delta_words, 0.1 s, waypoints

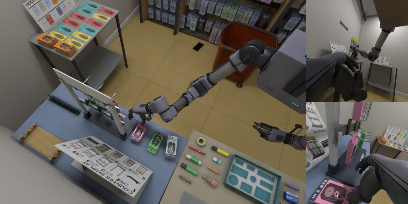R -100 996 421, -19 94 -30, -85 0 53, 65, tips 15 7 124, 24 87 125, 5 87 125, -11 40 66, -27 38 59. L 621 1020 404, -52 47 71, 82 50 27, 63, tips 15 -8 124, 24 -86 126, 5 -86 125, -11 -40 66, -27 -38 59. Base. Camera 1072, -1 88 48, 100 1 0

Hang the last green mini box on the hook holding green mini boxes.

R right 51 up 1 near 59 tipaway 7 ccw 2 tipright 4 open 1t500500500i500499500m500499500r500500500l500500500 L right 0 tipright 1 close 1t500500500i500500500m500499500r500500500l500500500 B500500500
